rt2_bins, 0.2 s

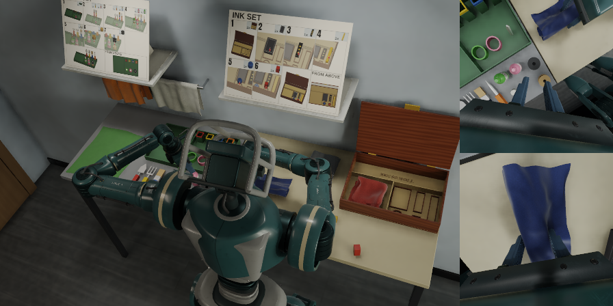R 418 132 27, 0 0 -100, 100 -1 0, 48. L 316 347 181, 14 -21 -97, -70 -71 5, 31. Base. Camera -568 -419 1512, 56 36 -75, 39 -91 -15

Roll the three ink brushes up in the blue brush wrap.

0 128 127 134 128 128 128 150 128 128 128 128 128 128 184 128 128 128
